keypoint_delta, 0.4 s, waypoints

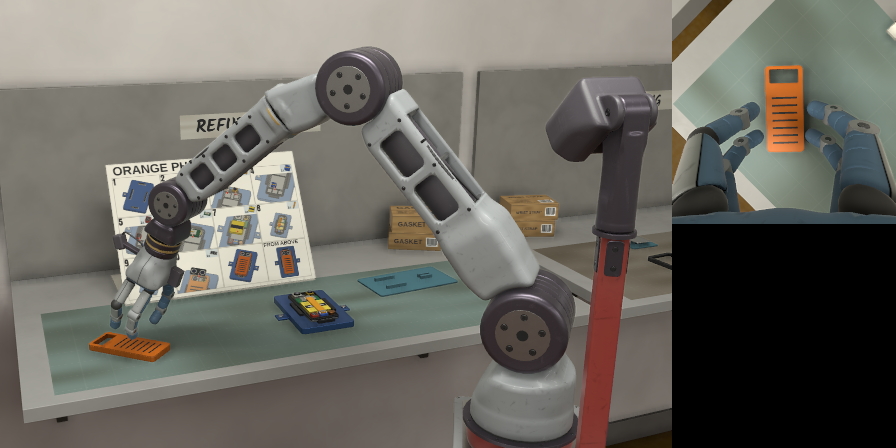R -351 598 1380, -36 92 14, 35 0 94, 52, tips 18 -34 147, 18 34 147, -18 34 147, -18 -34 147. Base. Camera 661, 0 29 96, 100 -1 0

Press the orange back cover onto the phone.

R494504501503503494505503503t500500500i500500500m500500500 B500500500
